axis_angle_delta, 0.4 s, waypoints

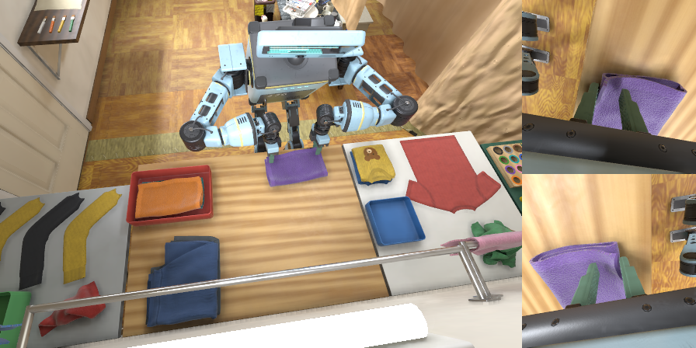R 384 -127 819, 20 1 -98, -98 -2 -20, 31. L 372 101 818, 19 0 -98, 98 3 19, 31. Base. Camera 942 -287 1835, -43 9 -90, 16 99 2

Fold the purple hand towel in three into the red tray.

right position: -0.5 0.2 0.0; rotation: -0.01 1.00 -0.01 4.2; gripper: 5.0
left position: -0.5 -0.2 0.0; rotation: -0.01 1.00 0.00 4.1; gripper: 5.0
